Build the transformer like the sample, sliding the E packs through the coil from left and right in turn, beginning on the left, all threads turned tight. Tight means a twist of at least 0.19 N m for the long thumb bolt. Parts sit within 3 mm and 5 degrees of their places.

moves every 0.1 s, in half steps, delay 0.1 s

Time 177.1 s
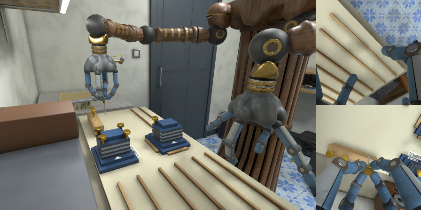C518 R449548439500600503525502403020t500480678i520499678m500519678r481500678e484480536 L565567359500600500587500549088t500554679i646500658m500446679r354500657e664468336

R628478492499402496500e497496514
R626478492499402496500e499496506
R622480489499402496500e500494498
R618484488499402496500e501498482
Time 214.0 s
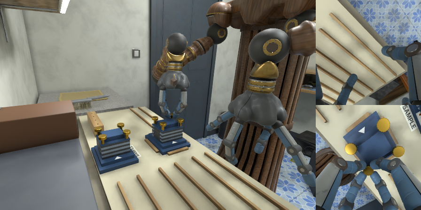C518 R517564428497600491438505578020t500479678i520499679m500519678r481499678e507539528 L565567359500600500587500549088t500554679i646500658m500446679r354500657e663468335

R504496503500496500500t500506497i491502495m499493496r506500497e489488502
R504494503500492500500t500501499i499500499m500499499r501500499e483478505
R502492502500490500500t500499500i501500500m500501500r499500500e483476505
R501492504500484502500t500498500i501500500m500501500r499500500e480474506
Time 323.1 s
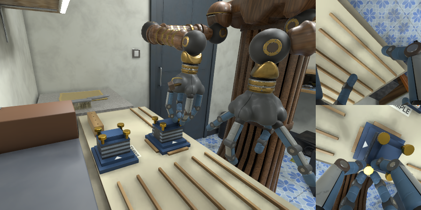C518 R525564414490599502491497600022t500479679i521499679m500520678r480500678e493478508 L565567359500600500587500549088t500554679i646500658m500446679r354500657e663468335

R501498504491582502500m500490493r510499493e503512494
R501496504491592502500i489501494m500492495r509499495
R501496504491594502500e503512494
R501496504491594504500
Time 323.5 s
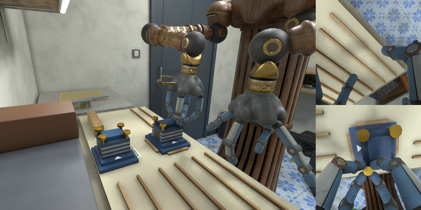C518 R525565414491600503554503584020t500479678i520499677m500519676r480500677e493480508 L565567359500600500587500549088t500554679i646500658m500446679r354500657e663468335

R501496504491592504500m500493496e503512494
R501494504491592502500
R499496504491594502500e503514496
R501496504491594502500
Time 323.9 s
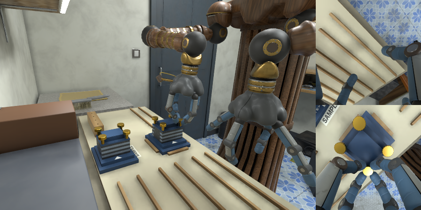C518 R525565414491600503598509519020t500479678i519499677m500519676r480501677e493483508 L565567359500600500587500549088t500554679i646500658m500446679r354500657e663468335

R501496504491592504500e503510494
R501496504491592504500
R501494504491592504500i491501495m501493497r511498494e502516498
R501496504491594502500
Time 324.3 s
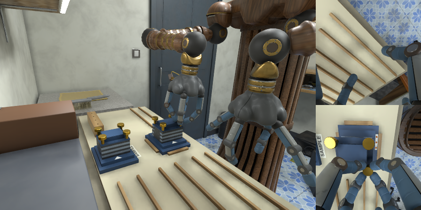C518 R525564414490599503590510458020t500480678i519499677m499519676r479501677e493487508 L565567359500600500587500549088t500554679i646500658m500446679r354500657e663468335

R501496504491594502500e502516500
R501496504491592504500
R501496504491592504500t500507496i492500496m500492496r511497494e502514500
R501496504491594502500m500491496
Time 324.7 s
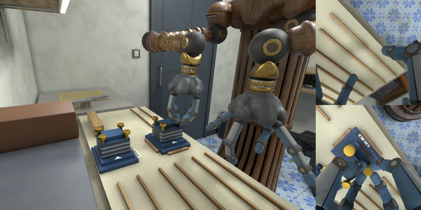C518 R525564414491600503540507409020t500480677i519500677m500520677r479501677e494490509 L565567359500600500587500549088t500554679i646500658m500446679r354500657e663468335

R501496504491594502500
R501496504491592504500r512497494e504520499
R501496504491592504500
R501496504491592502500e505518497
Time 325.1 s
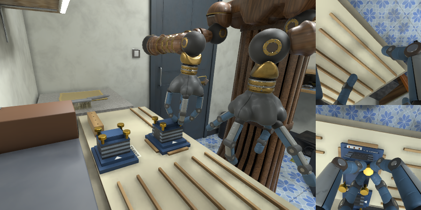C518 R525564414491600503470500404020t500481677i519500677m500521677r480500677e494495509 L565567359500600500587500549088t500554679i646500658m500446679r354500657e663468335

R501496504491592502500i491501496m499490495r511497494
R501496504491594504500
R501496504491596504500m498489494e507522497
R501498504491596504500
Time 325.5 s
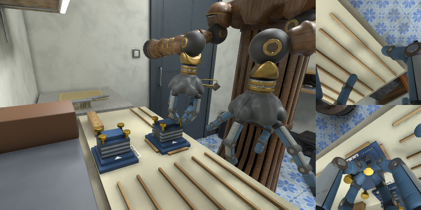C518 R525564414491600503415494448020t500481677i520500677m500521677r480500677e495501510 L565567359500600500587500549088t500554679i646500658m500446679r354500657e663468335

R501498504491596504500
R501496504489598502500e511532498
R501496504489598504500
R501498504491596504500e511526494
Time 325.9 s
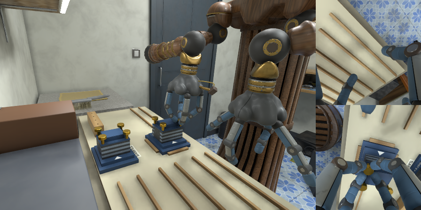C518 R525564414491600502403491520020t500481677i520499678m500520677r481500677e497508510 L565567359500600500587500549088t500554679i646500658m500446679r354500657e663468335

R501498504491596504500t500506497r509499495
R501498504491598504500e515532495
R501498504493578503500
R501498504496540501500
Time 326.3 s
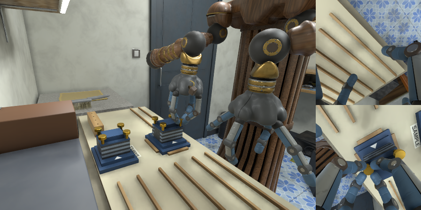C518 R525564414491600503440493580020t500480677i520499678m500520677r481500676e500514509 L565567359500600500587500549088t500554679i646500658m500446679r354500657e663468335

Ri489502494
hold
hold
R501496504502494502500t500503498i494501497m499495497r505499498
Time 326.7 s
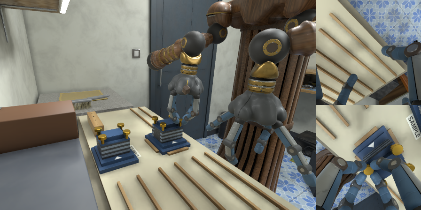C518 R525564414491600502442493581020t500480677i520499678m500520677r481500676e500515510 L565567359500600500587500549088t500554679i646500658m500446679r354500657e663468335

R501494504502492502500t500501500i499500500m500499500r501500500
R501492504500492500500t500499500i501500500m500501500r499500500
R501492504502484500500t500499500i502500500m500502500r499500500
R501494504504452499500e491474496
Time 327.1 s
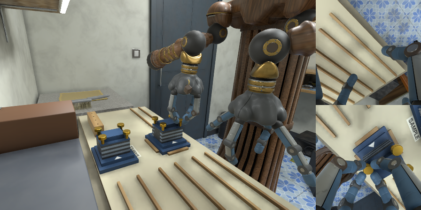C518 R525563414490599503436492576024t500478678i522499678m500521677r479499677e500514509 L565567359500600500587500549088t500554679i646500658m500446679r354500657e663468335

R502496502507420497500
R502498502509406498500e488466498
R502498502509404498500t500500499
R500498502509402496500e491466496
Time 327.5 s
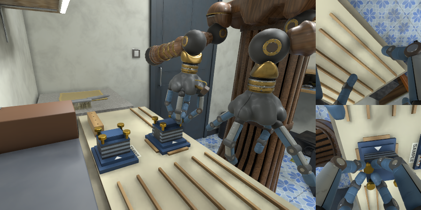C518 R525563414490599502402490520024t500478677i523499678m500522677r479499677e497507510 L565567359500600500587500549088t500554679i646500658m500446679r354500657e663468335

R500498502509402496500
R501498504509404498500
R502498502509404498500t500500501i501500500r499501500e495470495
R502498502511404498500t500499501m500501500r498501500
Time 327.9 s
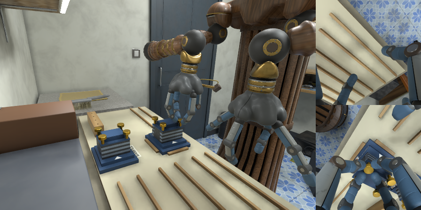C518 R525563414491600503415493448025t500478677i523499678m500522677r479499677e495500510 L565567359500600500587500549088t500554679i646500658m500446679r354500657e663468335

R502496502509406498500
R502498502509406496500t500498501i501500500m500502501r497500501e497476495
R500498502509408498500i501501500m500502501
R499498504509408498500r498500501e497474495
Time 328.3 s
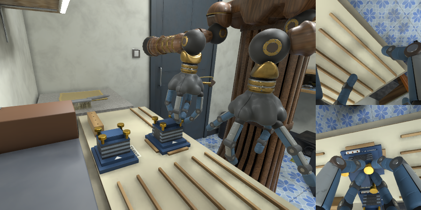C518 R525563414490600503471500404028t500476678i524499678m500524678r476500678e494494509 L565567359500600500587500549088t500554679i646500658m500446679r354500657e663468335

R501498504509408498500t500499501i501501501m500502501
R502496502509408498500r499500501
R504498503509408498500t500499501r499500501e502484490
R502498502509408498500t500499500
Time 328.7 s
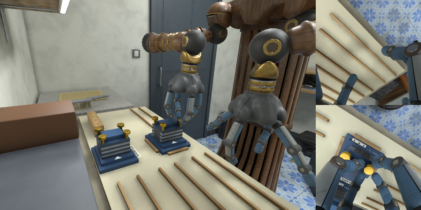C518 R525563414490599503540507409031t500475679i525500679m500525679r475500679e494490509 L565567359500600500587500549088t500554679i646500658m500446679r354500657e663468335

R500498502509408498500e499478496
R499500504509408498500
R502498502509406498500
R502498502509406498500e501484494
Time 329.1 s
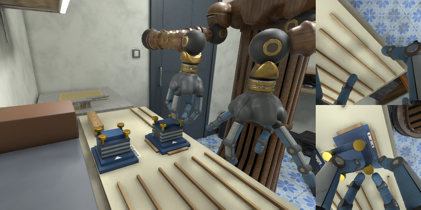C518 R525563414490599503590510458032t500474679i525500679m500525679r475500679e493486508 L565567359500600500587500549088t500554679i646500658m500446679r354500657e663468335

R502498502509408498500
R501498504509408498500
R501498504509408498500e501486496
R500498502509408498500
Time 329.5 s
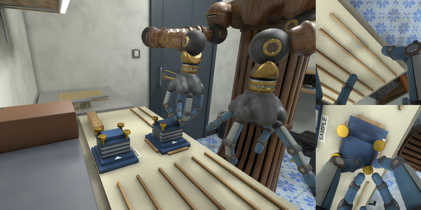C518 R525563414490599503596509528032t500474679i525500679m500525679r475500679e493483508 L565567359500600500587500549088t500554679i646500658m500446679r354500657e663468335

R502498502509408498500e501484496
R501498504509408498500
R502496502509408498500
R502498502509408498500e500490498
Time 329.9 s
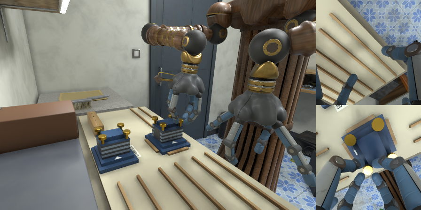C518 R525563414490599503554503584032t500474679i525500679m500525679r475500679e493480508 L565567359500600500587500549088t500554679i646500658m500446679r354500657e663468335

R501498504509408498500
R501498504509408498500e503492496
R500500502507418497500t500504500i495500500m500496500r504500500
R500504502504454499500t500510500i490500500m500491500r510500500
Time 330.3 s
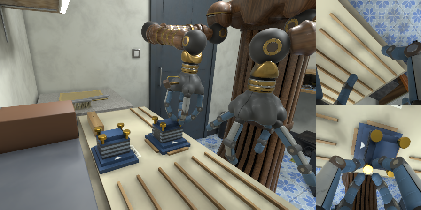C518 R525564414490599503486496599028t500476679i523500680m500524679r476500679e493477508 L565567359500600500587500549088t500554679i646500658m500446679r354500657e663467335

R501508504t500502499i497500498m500498499r503500499
R502502502498504500500t500504497i493500495m500494496r507500496
R501500504498518500500t500507495i488499493m500490494r511500493
R501498504496552501500t500509495i486499493m500488494r513499493e500502498
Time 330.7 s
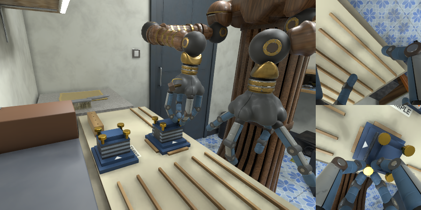C518 R525564414490599503489496599021t500479678i520500678m500520677r480500678e493478508 L565567359500600500587500549088t500554679i646500658m500446679r354500657e663467335

R502496502491582502500t500505497i491500496m500494497r508499496
R502496502491592504500t500506497i490500495m500493497r509499496
R502496502491594502500t500508496i488500494m500492496r510499495e503514496
R502496502491592502500t500509496i487500493m500490495r512499494
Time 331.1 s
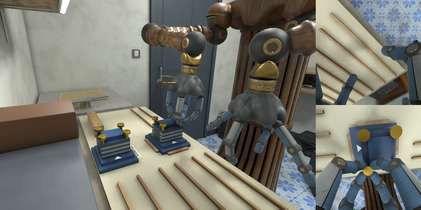C518 R525564414490599503553503585020t500479678i520500678m500519677r480500678e493481508 L565567359500600500587500549088t500554679i646500658m500446679r354500657e663468335

R499498504491592504500e503512496
R499496504491594504500m500491495r512499493
R499496504491594504500e503514496
R499498504489592502500
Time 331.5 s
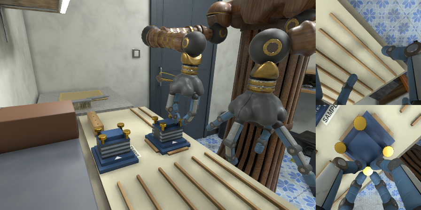C518 R525564414490599503595508529020t500479678i519500678m500519677r480500678e493484508 L565567359500600500587500549088t500554679i646500658m500446679r354500657e663468335

R499496504489592502500e503514496
R499496504491594504500
R502496502491594504500e503512496
R501496504491592502500t500508495i489499494r513498493
